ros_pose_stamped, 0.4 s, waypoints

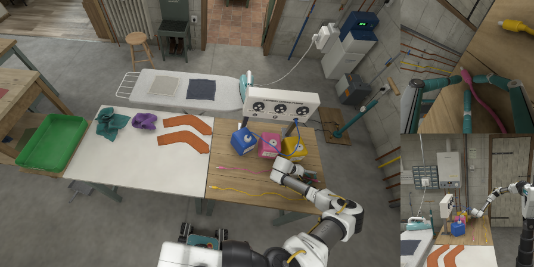R 524 -606 20, 4 -81 -58, -3 58 -81, 26, tips 0 -19 200, 16 10 200, -17 10 199. Base. Camera 47 0 1147, 52 8 -85, 15 -99 -1
pose: {position: {x: 0.5238, y: -0.6063, z: 0.0197}, orientation: {x: -0.026, y: 0.890, z: -0.455, w: 0.012}}
gripper: {position: 0.0256}
thumb: {thumb_x: 0.0000, thumb_y: -0.0187, thumb_z: 0.1999}
index: {index_x: 0.0164, index_y: 0.0099, index_z: 0.1996}
middle: {middle_x: -0.0168, middle_y: 0.0102, middle_z: 0.1995}
base: {forward: 0.0000, left: 0.0000, turn_left: 0.000}

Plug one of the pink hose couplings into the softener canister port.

pose: {position: {x: 0.5229, y: -0.6104, z: 0.0087}, orientation: {x: -0.027, y: 0.890, z: -0.455, w: 0.013}}
gripper: {position: 0.0244}
thumb: {thumb_x: 0.0000, thumb_y: -0.0168, thumb_z: 0.1999}
index: {index_x: 0.0150, index_y: 0.0090, index_z: 0.1997}
middle: {middle_x: -0.0155, middle_y: 0.0092, middle_z: 0.1996}
base: {forward: -0.0001, left: 0.0000, turn_left: 0.000}
